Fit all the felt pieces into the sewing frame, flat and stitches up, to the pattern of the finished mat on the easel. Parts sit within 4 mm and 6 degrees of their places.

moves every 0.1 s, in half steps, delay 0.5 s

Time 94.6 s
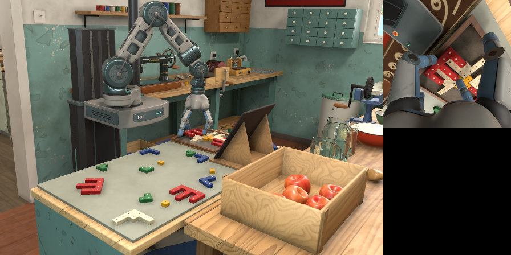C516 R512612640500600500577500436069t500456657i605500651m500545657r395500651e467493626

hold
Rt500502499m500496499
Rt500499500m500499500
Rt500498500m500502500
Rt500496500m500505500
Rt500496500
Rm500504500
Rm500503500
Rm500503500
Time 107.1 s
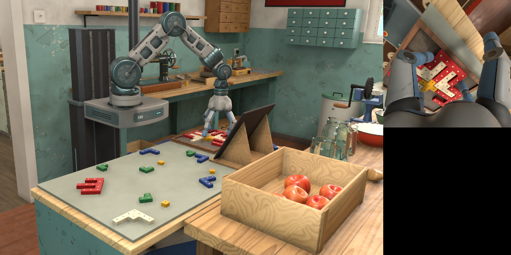C516 R537613645500600500578500437088t500447657i606500651m500554657r394500651e485502629

Rt500503500m500496500
Rt500499500m500499500
Rt500498500m500502500
Rt500496500m500504500
Rt500495500i505500497m500506500r495500497
Ri511500493m500504500r489500493
Ri512500492r488500492
Ri511500491r488500492
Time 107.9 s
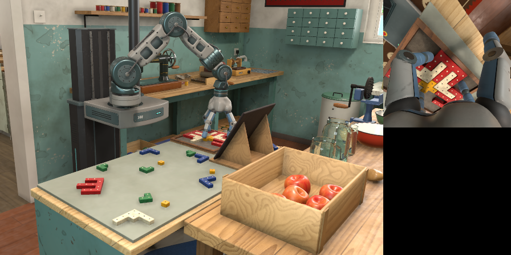C516 R537614645500600500578500437090t500446657i606500651m500555657r394500651e485502629

Ri509500493r491500493
Rr493500494
Ri504500497
hold
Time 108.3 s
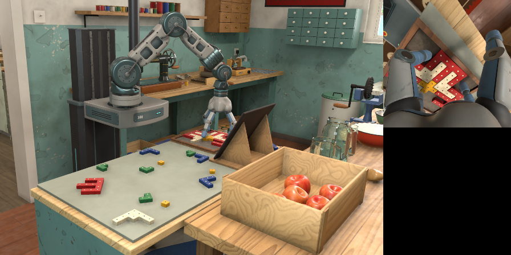C516 R537614645500600500578500437099t500441657i612500647m500559657r388500648e485502629

hold
hold
R500490500
R499474496t500505500m500495500
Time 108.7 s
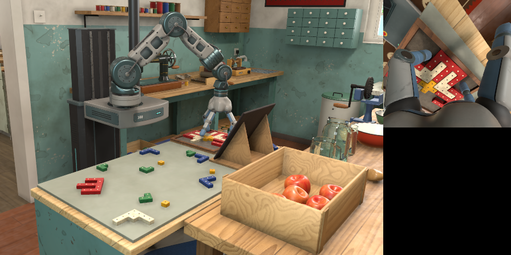C516 R537614645500600500578500437100t500441657i623500639m500559657r377500640e485502629

R486468475500496500500
R473474448500492500500t500505500m500495500
R459484423500488500500t500501500m500499500
R452492410500486502500t500504500i499500501m500494500r501500501
R449500403500484502500t500502500i500500499m500497500r500500499
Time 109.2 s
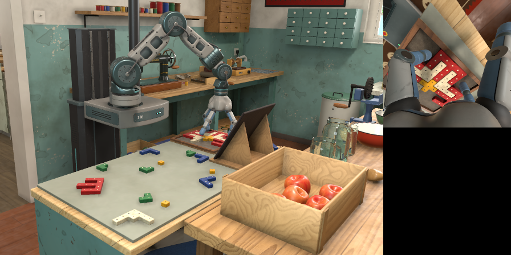C516 R537612645500600500578500437100t500441657i624500638m500559657r376500638e485502629

R451506403500484500500t500503500i499500500m500495500r501500500
R455514412500486500500t500501500i501500499m500499500r499500499
R461520426500488502500e471506472
R471524448498492502500m500501500e481508482
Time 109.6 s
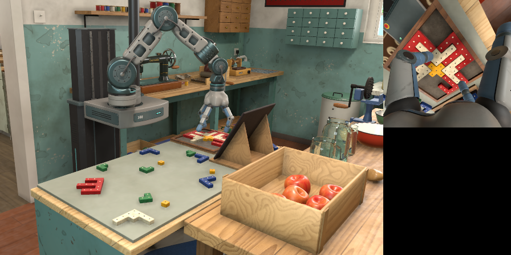C516 R531606633500600500582500442090t500445657i624500638m500555657r376500638e477497624

R482522468498496500500e496508489
R493516484
hold
hold
